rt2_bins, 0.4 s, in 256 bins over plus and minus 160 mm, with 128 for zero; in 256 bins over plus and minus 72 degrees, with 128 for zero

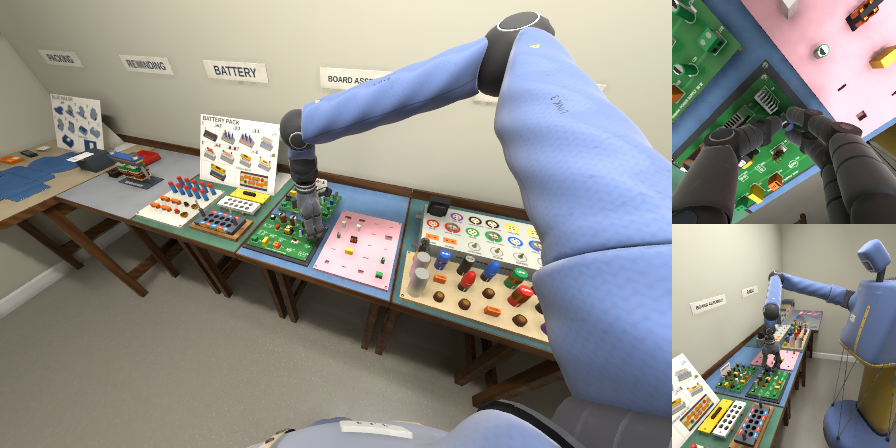R 700 7 867, -1 0 -100, -95 -31 1, 4, tips 0 -14 176, 15 12 178, -15 12 178. Base. Head -7 43. Camera 139 -14 1424, 72 -9 -69, -12 -99 0

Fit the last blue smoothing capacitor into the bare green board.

0 128 128 128 128 128 128 235 128 122 129 128 133 129 128 134 129 128 128 128 128 128
